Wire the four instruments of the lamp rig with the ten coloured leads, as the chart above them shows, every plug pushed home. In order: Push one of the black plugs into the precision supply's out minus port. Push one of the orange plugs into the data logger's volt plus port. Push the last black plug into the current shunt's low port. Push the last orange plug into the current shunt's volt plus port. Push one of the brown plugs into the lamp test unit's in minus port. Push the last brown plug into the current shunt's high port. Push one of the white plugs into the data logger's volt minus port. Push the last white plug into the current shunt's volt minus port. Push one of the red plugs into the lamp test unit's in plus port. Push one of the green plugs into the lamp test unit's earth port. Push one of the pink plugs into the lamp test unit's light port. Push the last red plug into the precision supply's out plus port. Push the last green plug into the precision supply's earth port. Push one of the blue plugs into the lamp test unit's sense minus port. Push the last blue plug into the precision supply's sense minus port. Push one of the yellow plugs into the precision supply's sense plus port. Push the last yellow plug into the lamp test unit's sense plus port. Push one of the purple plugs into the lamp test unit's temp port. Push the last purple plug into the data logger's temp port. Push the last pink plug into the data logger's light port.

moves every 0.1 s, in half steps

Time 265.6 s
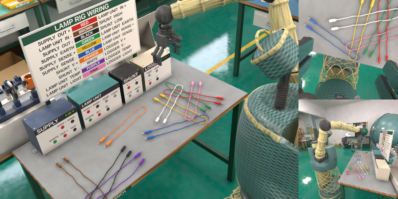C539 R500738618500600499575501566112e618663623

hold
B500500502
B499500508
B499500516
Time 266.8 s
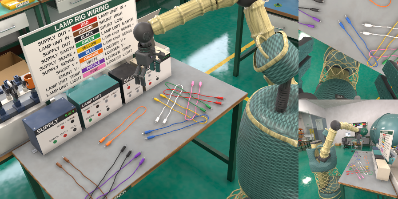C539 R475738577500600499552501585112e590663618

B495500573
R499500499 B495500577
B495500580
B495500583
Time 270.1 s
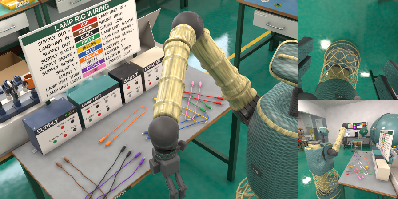C539 R493732424501600500456501590112e519658540

R500458500e500460500
R500452500e501458501
R501448499e503456500
R501450499e503456500
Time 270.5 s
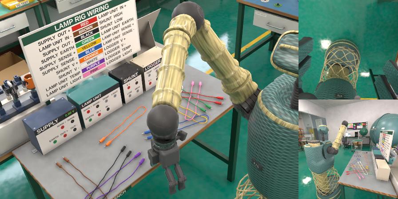C539 R493721424501600499456501590112e519649540

R501458499e501458499
R500462500e500460500
R500460500e499460501
R501458501e499458501
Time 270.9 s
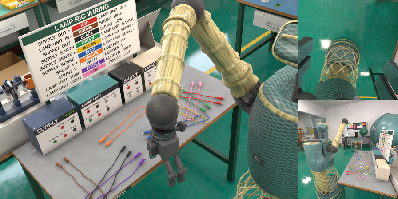C539 R493712424501600499456501590112e519640540

R501456501e501456501
R500458500e500458500
R500462500e499460499
R500460500e500458500
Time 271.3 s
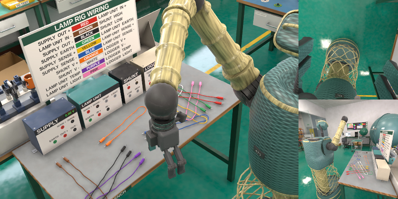C539 R493703425501600500456501590112e519631540

R500458500e500458500
R501454499e500458500
R501458499e500458500
R500460500e500458500
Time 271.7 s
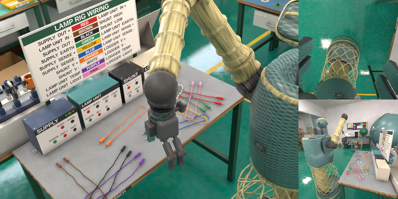C539 R493694425501600500456501590112e519621540

R500462500e500458500
R500456500e500458500
R501456499e500458500
R501456499e500458500
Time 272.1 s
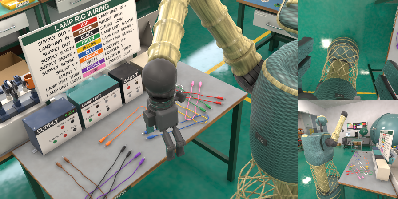C539 R493685424501600500456501590112e519612540

R500460500e500458500
R500458500e500458500
R500460500e500458500
R500458500e500458500
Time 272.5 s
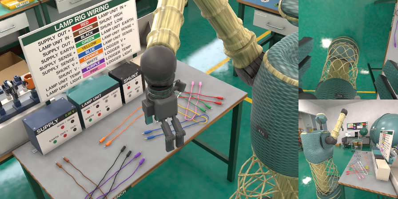C539 R493676425501600500456501590112e519603540

R501458499e500458500
R501456499e500458500
R500458500e500458500
R500458500e500458500
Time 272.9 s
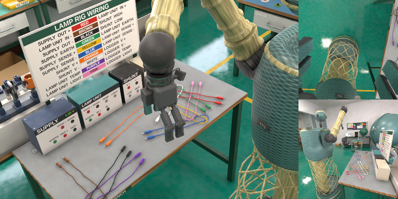C539 R493667424501600500456501590112e519594540

R501458501e500458500
R501458499e500458500
R501458499e500458500
R500458500e500458500
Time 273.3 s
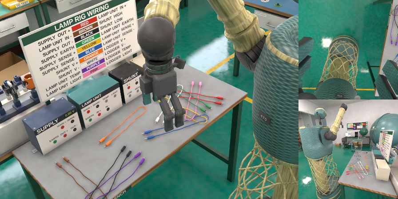C539 R493658424501600500456501590112e519585540

R500458500e500458500
R500462500e500458500
R501466499e497460500
R501472499e497464500
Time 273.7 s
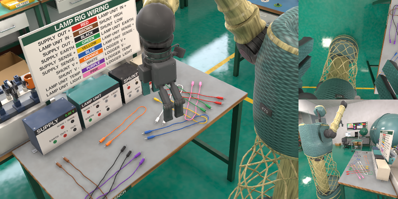C539 R493650424500600500456501590112e519576540

R500480500e497476500
R500488500e500488500
hold
hold
hold
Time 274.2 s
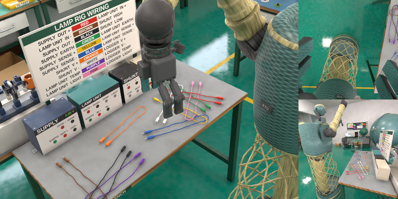C539 R493648425501600500456501590112e519573540

R492514515
R484532533
R475550553
R467562568e474514554
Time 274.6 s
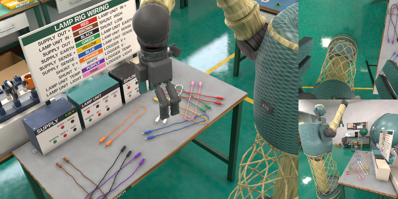C539 R490654431500600500456501590112e517574545

R461574582500506500500e471516562
R458582587500514500500e478516564
R457586589500520500500e482516560
R458586587500522500500e485516555
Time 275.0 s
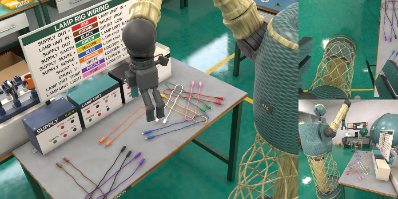C539 R480672449501600499464501593112e512577559

R458584590501528501500e489514551
R458584590501532501500e492512545
R457584589501534501500e494512541
R457582589501536501500e494512535
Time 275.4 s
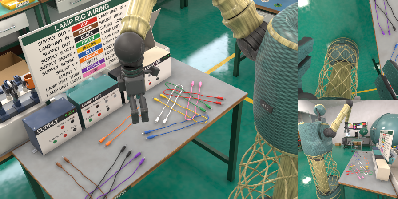C539 R471691468501600499486501599112e509581569

R457582589501538501500e495510529
R457582589501540501500e493510525
R457582589501540501500e489512521
R458584590501540501500e488514516
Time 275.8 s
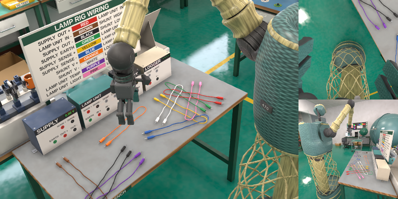C539 R461710488500600499516501599112e507584576

R457582589501540501500e485516514
R457582589501540501500e484518509
R457582589501540501500e479520506
R457584589501538501500e474524505
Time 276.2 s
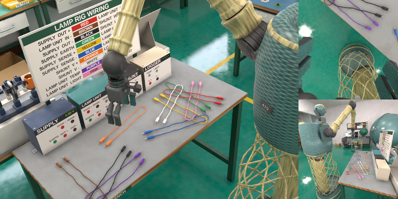C539 R452728507501600499545500589112e502589579

R455584587501534501500e470528503
R455586587501532501500e467534506
R455586587501530501500e464540508
R457586589501526501500e463546513
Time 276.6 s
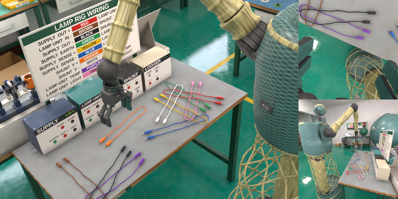C539 R442747526501600499565500576112e495597582

R457584586501518501500e462550518
R458578582501512501500e464552523
R465566571e469548523
R472554555e476542522
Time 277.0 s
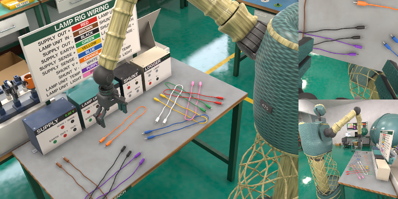C539 R434764544501600500573500569112e487608588

R480536537e485528514
R488522522e491518508
R495508510
hold
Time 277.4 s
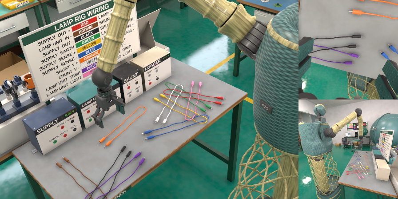C539 R431770550500600500573500569112e485613591

hold
hold
hold
hold
R500498494
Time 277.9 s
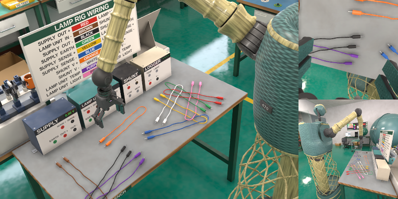C539 R431770550500600500573500569112e485613590

hold
hold
hold
R509520492500500500460
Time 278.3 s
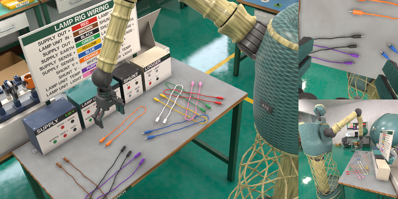C539 R431770549500600500573500569112e485613590

R516540485500506500460
R521556481501526501460
R521562478503548503460e465514412
R521562478503564503461e465518399
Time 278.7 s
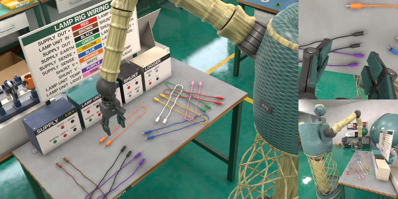C539 R434781545500600501584500554056e479616576

R522558480501572501500
R521560481503576503500
R522564480504576502500
R522566477503574500500
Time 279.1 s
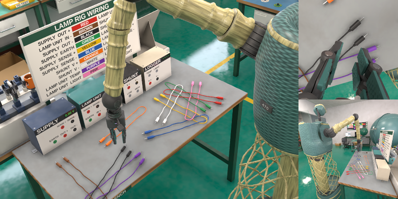C539 R439795541500600504600500501030e472622553

R522566477501570501500
R519562482501556501500
R515554486501542501500
R510542491500522500500
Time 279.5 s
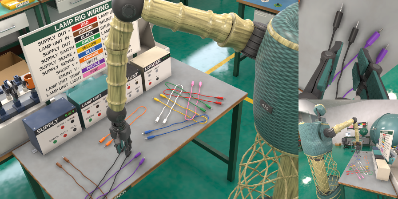C539 R443808537502600505591500459030e467633539

R507530496
R503516497500500500500
hold
hold
